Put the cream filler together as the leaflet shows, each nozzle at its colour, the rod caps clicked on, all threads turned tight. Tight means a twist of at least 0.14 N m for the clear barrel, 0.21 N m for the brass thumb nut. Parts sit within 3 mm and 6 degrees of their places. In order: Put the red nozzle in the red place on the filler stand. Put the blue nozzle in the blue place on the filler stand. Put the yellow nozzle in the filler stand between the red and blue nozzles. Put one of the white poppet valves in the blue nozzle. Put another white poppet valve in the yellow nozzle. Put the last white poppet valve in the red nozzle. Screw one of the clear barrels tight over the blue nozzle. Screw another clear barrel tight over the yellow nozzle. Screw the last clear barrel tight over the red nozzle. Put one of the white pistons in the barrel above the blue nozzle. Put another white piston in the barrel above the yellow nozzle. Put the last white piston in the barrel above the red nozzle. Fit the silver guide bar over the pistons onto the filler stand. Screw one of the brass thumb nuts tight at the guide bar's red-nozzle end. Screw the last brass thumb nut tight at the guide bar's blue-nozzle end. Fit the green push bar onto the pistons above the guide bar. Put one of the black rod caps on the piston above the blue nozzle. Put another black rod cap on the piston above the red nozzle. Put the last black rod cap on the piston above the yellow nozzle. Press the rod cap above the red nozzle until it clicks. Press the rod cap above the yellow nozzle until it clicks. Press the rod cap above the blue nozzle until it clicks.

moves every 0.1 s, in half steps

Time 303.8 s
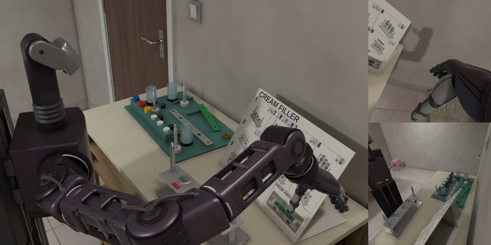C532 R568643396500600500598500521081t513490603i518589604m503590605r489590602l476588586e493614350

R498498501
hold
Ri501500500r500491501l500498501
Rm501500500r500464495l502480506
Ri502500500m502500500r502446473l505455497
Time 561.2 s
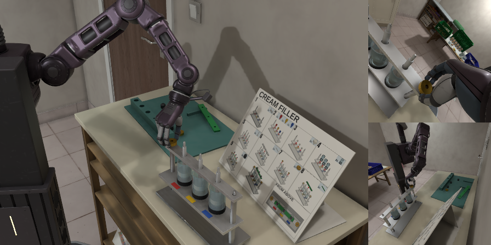C532 R491666490500600500444500417030t513518605i520561606m505561605r492534554l482532548e462580541

R498498501498382501500
R501498502498380501500l500500501
R501498502499382498500
R499498503499382498500
R499498503499384498500l500500501
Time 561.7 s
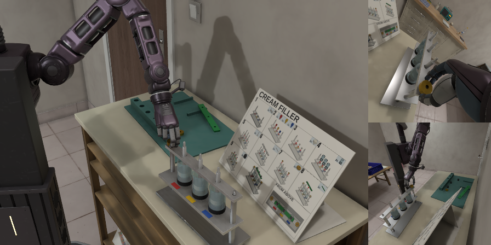C532 R491666490499600500542500409030t513518605i520561606m505561605r492534555l482532549e455572547

R499498503500382500500e515516499
R499500503502382499500
R500500500502382499500
R500498500501380497500e526518430
R501498502499382498500
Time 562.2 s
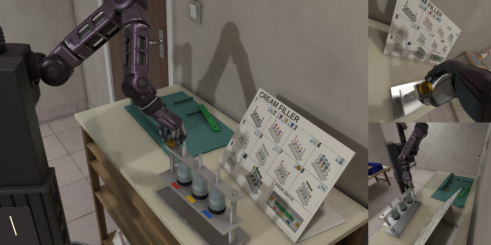C532 R491666490499600500599501487030t513518605i520561606m505561605r492534555l482532550e460576540

R497500504499380498500
R498500505500392500500e495496402
R497500504503418501500e465468386
R496496500502438499500e454464395
R495496498499446498500e466484421
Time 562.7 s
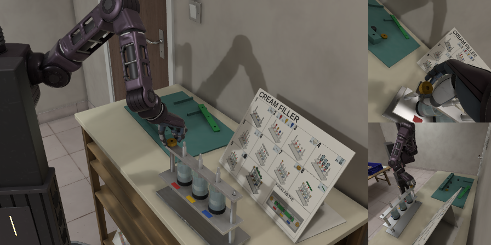C532 R491666490500600500580500560030t513518605i520561606m505561605r492534555l482532550e457573516

R498498501497446499500e478500440
R500500504498426501500e491514444
R500500504500406500500t500505500i500493500m500496501e500526445
R498500501500426500500t500501500
R496500500500464500500i500493499m500495500
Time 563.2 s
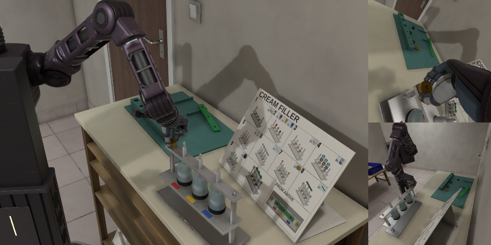C532 R491666490500600500533500595026t513519605i521557606m505558606r492534555l482532550e454576503

Ri499497499m500494499
R495498503t500505499i499495499m500497499
Rt501516496i498491498m500494498r500500499l501501499
Rt502526492i498487496m500490496r500500497l501500498
Rt503528490i498485495m500487494
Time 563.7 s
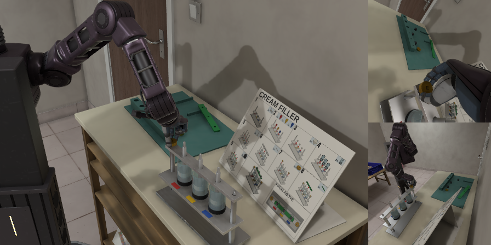C532 R491666490500600500531500595022t513521604i520555606m505556606r492534554l482533549e454577503

R497498504500520500500i498484495m500486494l501500498
R497498504500562500500r500500498l501500498
R497498504500600500500r500500498e497472550
R497498504500618500500t503524492i497487496m499488495r500500498l500500498e519482591
R499498503498620501500t505525491i497486495m499487494r500500498l500500498e534498617
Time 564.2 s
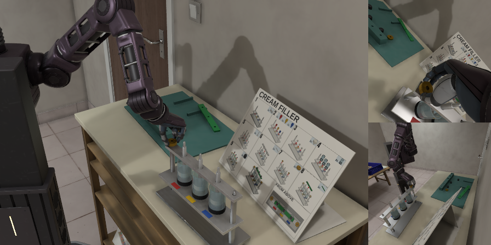C532 R491666490500600500584500555021t511521604i521554606m505556605r492534551l483533546e454572511

R497498504500618500500t506527490m499486494r500500498e533510624
R496498502500620500500r500500498l500501498e525512621
R496498502500620500500r500501498e512514618
R496498502500620500500
R496498502499620498500
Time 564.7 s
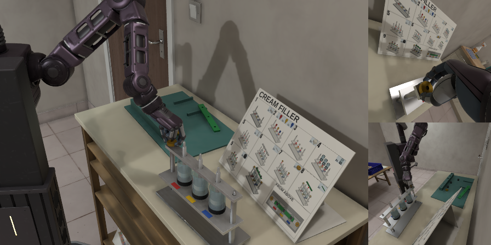C532 R491666490499600500591501458020t512522604i522554606m504556605r492534548l482534544e458574540

R497498504499620498500
R497498504500620500500t506526490i496485494r499501499l500501499
R497498504502620499500
R497498504502620499500e505502491
R497498504500620500500
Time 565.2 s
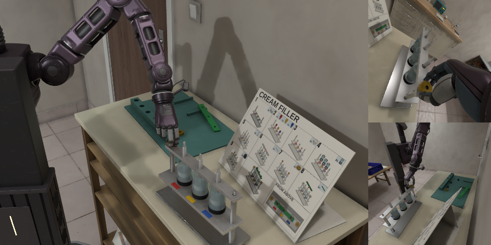C532 R491666490500600500511500401021t515522604i521555606m504555605r491535547l482535543e455572547

R498498505500620500500
R498498505502618499500
R498498505502618499500t502526490i497483494r500501500
R498498505502618499500
R497498504501620502500
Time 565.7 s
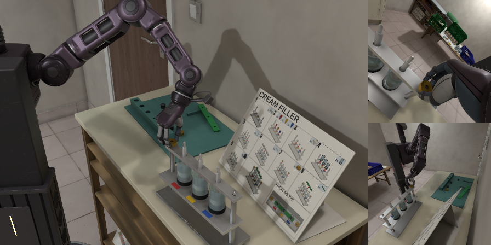C532 R491666490501600500421500439020t515522604i522555606m504555605r491536547l482535543e464582541

R498498505501598502500t500514496i497490497m500493497
R498498505500554500500t500501500i499499500m500499500
R497498504500518500500t500498500i500502500m500502500r500499500
Rt500496500i500503500m500504500
Rt500496500i500504500m500504500
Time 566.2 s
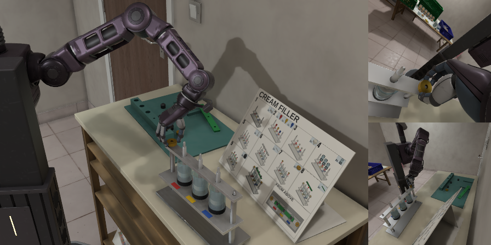C532 R491666490500600500405500470026t515520604i522559606m504558605r492535547l482535543e468588536

Rm500503500
hold
Ri499501500r500500501l500500501
R496498502499478498500t499500500i499500499m501500500l500499503
R496500502499436498500t498501500i499500499r500499505l501498504
R496498502499400498500r500499504l500499505
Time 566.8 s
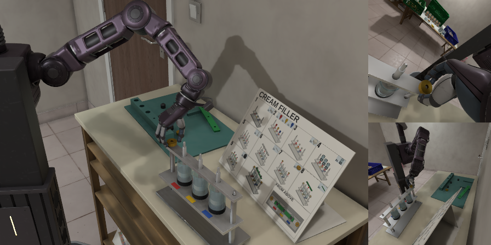C532 R491666490500600500412500453031t514517605i521561605m505560605r492535549l482533545e467585538

R497498504500384500500i499500500l500500503
R499496503500380500500r500500502l500500503
R498498501498382501500
R498498501497382499500r500500502
R499498503499382498500r500500502
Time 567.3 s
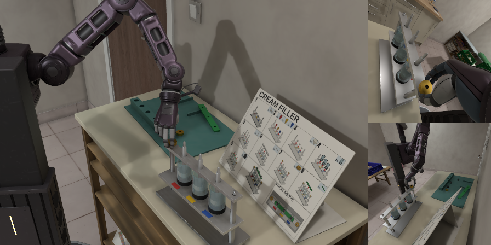C532 R491666490499600500492500400030t513518605i520561605m505560605r492534553l482533549e457574545

R499498503499382498500
R501498502500384500500
R501500502500382500500r500500501e515514495
R501500502502380499500
R500498500501382497500
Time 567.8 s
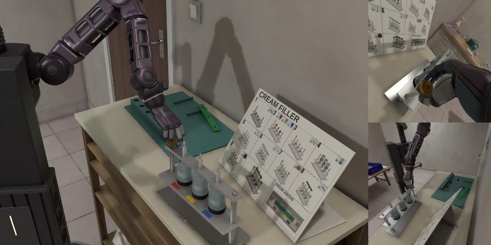C532 R491666490499600500580501441030t513518605i520561605m505560605r492534555l482533550e457574546

R498498501501382497500
R498498501501382497500e525520424
R497500504500382500500
R498500505500388500500e490492396
R497500504500406500500e457466374
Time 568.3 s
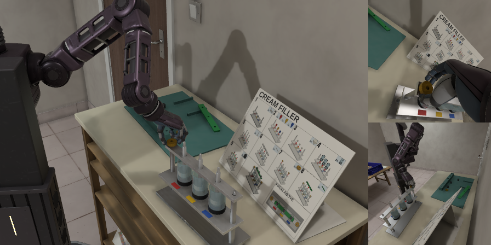C532 R491667491499600500593501536030t513518605i520561605m505560605r492534555l482533550e461577527

R496498500502422499500e448466377
R495496498500426500500e464492406
R499498503500410500500e486516429
R500500504497402499500t500505500i500495500m500495500
R499500503498432501500
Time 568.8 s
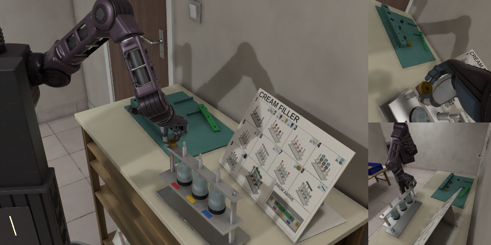C532 R491666490500600500544500590029t513518605i520560605m505560605r492534555l482533550e454576504

R496500502500470500500t500505500i500495500m500495500
R495498503500494500500t499500500i500495500m500499500
Rt499508498i499497499m500496498
Rt501518495i499493498m500492497r500500498l500500498
Rt503527490i498489496m500487494l501500498
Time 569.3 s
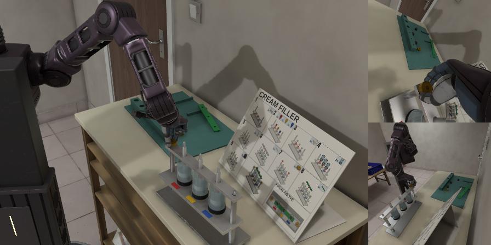C532 R491666490500600500531500595022t513522604i520556605m505556605r492534554l482533549e455577504

Rt503527490i499488496m500487494r500500497
R499498503500528500500i498487496m499485494l501501498
R500498504500572500500r500500498
R498498505500606500500i498488496r500500498l500500498e494470547
R497498504500618500500t501527490m500487495r500500498l500500498e518484589
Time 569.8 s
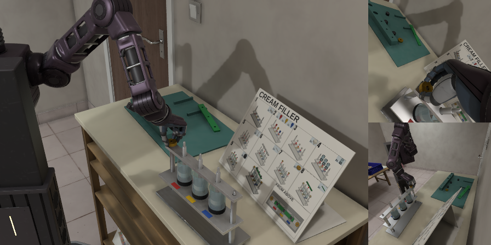C532 R491666490500600500573500568020t513522604i520554605m504556605r492534551l482533546e453573507

R499498503500620500500e534500617
R499498503500620500500r500500498l500500498e532510622
R498498501499620498500e520512617
R498498501499620498500
R498498501500620500500t504527490m500486494r500501498l500501499
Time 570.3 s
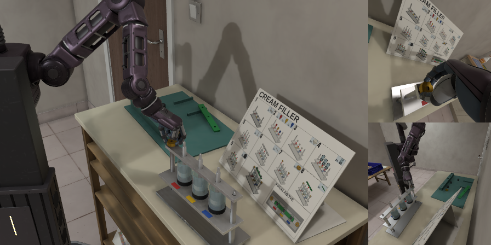C532 R491666490500600500596500472020t512522604i520554605m505556606r492534549l482533544e458573535

R496498502502618499500
R496498502502618499500
R496498502500618500500
R496498502500618500500
R496498502500620500500m499485493r499501499l500501500e511514504
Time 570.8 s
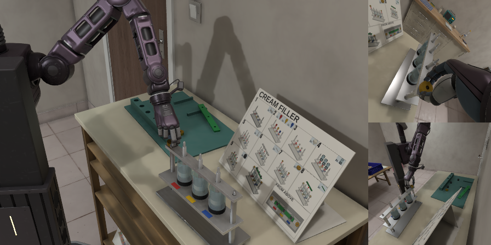C532 R491666490500600500537500407021t513523605i521555605m506556606r492535548l482534543e455572547

R497498504500620500500
R495498504503618501500
R495500504502618499500
R495500504500620500500
R495498504501618502500
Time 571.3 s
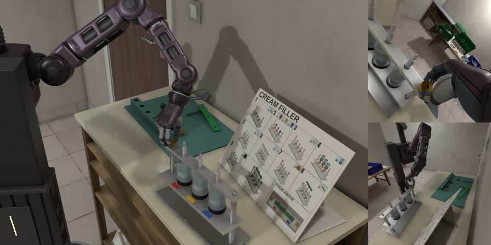C532 R491666490501600500440500420020t514523605i521555605m506556605r491535547l482535543e463581544

R495500504503618501500t502525490m499486494r500501500
R497500504503590501500t500512497i499494499m499493498
R496498506500546500500t499500500i500501500m500501500r500499500
R496498506t499498500i500502500m500502500r500499500
R495500504500500500500t500496500i500504500m501504500
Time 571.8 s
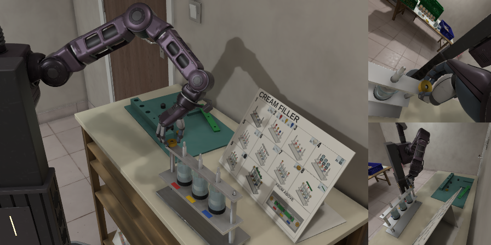C532 R491666490500600500405500470025t515521605i521558605m506558606r491535547l482535543e468589537

Rt499496500i500503500m500504500
Rm500502500
hold
R498498501i499500500r500500501l500500501
R498498501500472500500t499500500r500498503l501498503
R498498501499428498500r500499505l500499503
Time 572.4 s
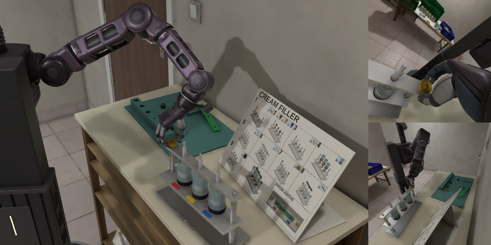C532 R491667490500600500407500464031t514517605i521561605m506561606r491534548l482535544e468588538

R496498502499394498500l501498504
R495496504497384499500t499501500r500500502l500499503
R496496502498380501500r500500502l501499503
R498498501498382501500
R500500500500380500500r500500502
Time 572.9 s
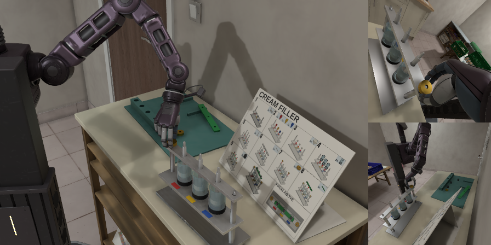C532 R491666490500600500466500406030t513518605i520561606m506561606r491534553l482533549e458576546

R499498503499382498500r500500502l500500501
R499498503499382498500
R499498503499384498500
R501500502500384500500e511506477
R500498500502382499500
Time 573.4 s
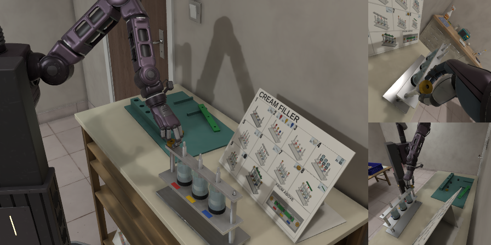C532 R491667490499600499570500428030t513518605i520561606m506561606r491534555l482533550e456573546

R500498500502380499500
R498498501501382497500
R499500503499382498500
R499500503499382498500
R498500505500388500500e488496397
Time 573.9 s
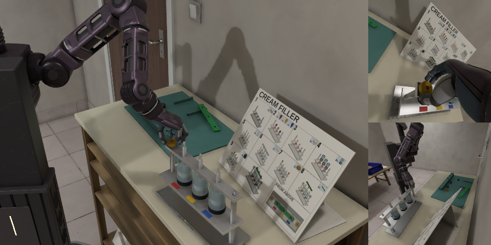C532 R491666490500600499597500522030t513518605i520561606m506561606r491534555l482533550e461576529

R495498504501400502500e457474374
R496496500500406500500e453482378
R496498497499400498500e476510407
R499500503500396500500t500507500i500494500m500494500e500528440
R499500503498428501500
